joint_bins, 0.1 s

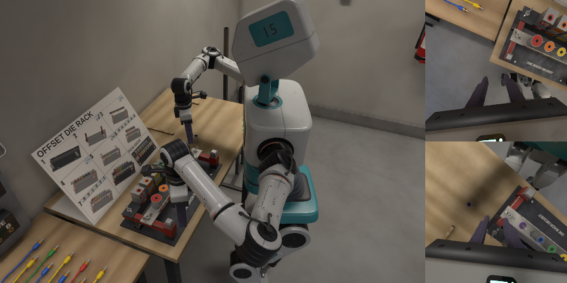R joints 100 41 -91 116 -76 94 -115, 368 -150 115, -9 -1 -100, -17 99 0, 40. L joints 127 76 -103 122 -70 104 -122, 336 335 192, 0 -1 -100, 18 -98 1, 47. Torso joints 312. Base. Camera 198 962 1004, 5 -77 -63, -100 -5 -1

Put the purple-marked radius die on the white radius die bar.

126 149 129 139 122 126 118 80 128 128 128 128 128 128 128 93 128 128 128 128
